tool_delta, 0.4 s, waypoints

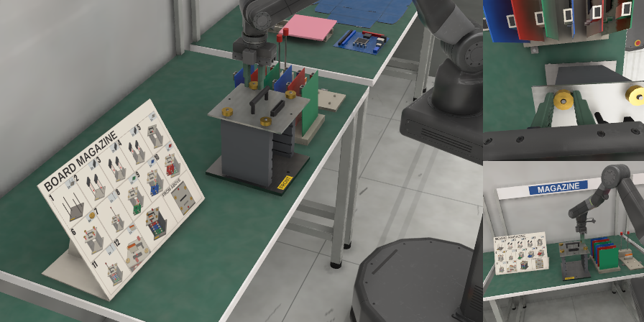R 36 891 1725, 0 100 0, 91 0 -41, 28. Base. Camera 1906, 0 55 83, 100 0 0

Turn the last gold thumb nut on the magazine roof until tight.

R499499500500500611494 B500500500
